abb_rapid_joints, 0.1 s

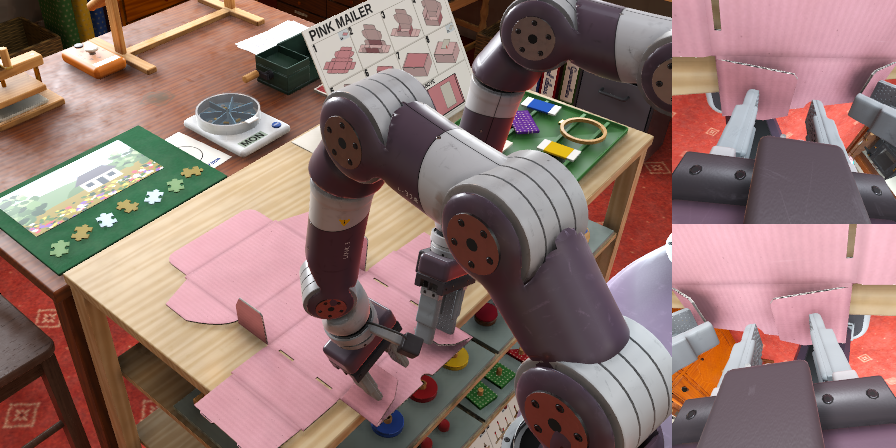R joints -8 39 37 95 62 26 -52, 370 -60 838, -12 37 -92, -3 -93 -37, 50. L joints -8 43 30 98 57 27 -50, 372 59 840, -15 -36 -92, -3 -93 37, 50. Torso joints 755. Base. Camera -49 641 1689, 51 -58 -63, -75 -66 0
T_ROB_R: MoveAbsJ [-7.8,38.8,37.1,95.2,61.8,25.9,-52.0], vmax, fine, tool0;
T_ROB_R: g_MoveTo 50.0;
T_ROB_L: MoveAbsJ [-8.3,43.0,29.8,97.8,56.5,26.7,-50.0], vmax, fine, tool0;
T_ROB_L: g_MoveTo 50.0;
Set_torso [754.9];
Set_base [0.0,0.0,0.0];

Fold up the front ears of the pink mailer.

T_ROB_R: MoveAbsJ [-8.1,39.4,38.5,93.7,63.9,25.7,-53.8], vmax, fine, tool0;
T_ROB_L: MoveAbsJ [-8.6,43.6,31.1,96.5,58.7,26.4,-51.9], vmax, fine, tool0;
Set_base [0.2,0.0,0.0];
